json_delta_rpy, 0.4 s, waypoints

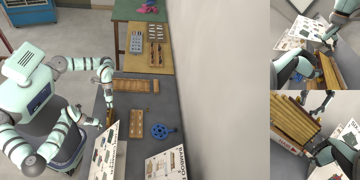R 497 20 85, 21 12 -97, 95 20 23, 5, tips 13 28 104, 18 46 105, 4 46 105. L 511 135 172, -4 4 -100, -64 77 5, 22, tips 13 -22 104, 18 -56 105, 3 -57 106. Base. Camera 837 -374 1063, -20 59 -78, 93 37 5

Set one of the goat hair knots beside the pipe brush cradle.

{"right": {"position": {"x": 16.7, "y": -3.2, "z": -2.2}, "rotation": {"roll": 4.7, "pitch": -14.7, "yaw": 4.2}, "grip": 0.00, "thumb": {"thumb_x": 1.0, "thumb_y": 12.0, "thumb_z": -3.9}, "index": {"index_x": -0.9, "index_y": -7.4, "index_z": -2.8}, "middle": {"middle_x": -0.5, "middle_y": -3.5, "middle_z": -1.9}}, "left": {"position": {"x": 0.4, "y": -0.2, "z": -8.3}, "rotation": {"roll": 0.8, "pitch": 0.5, "yaw": -0.1}, "grip": 0.34, "thumb": {"thumb_x": 0.0, "thumb_y": 0.1, "thumb_z": 0.0}, "index": {"index_x": 0.9, "index_y": -10.4, "index_z": 1.7}, "middle": {"middle_x": 0.0, "middle_y": -0.1, "middle_z": 0.0}}, "base": {"forward": 0.0, "left": -0.3, "turn_left": 0.0}}
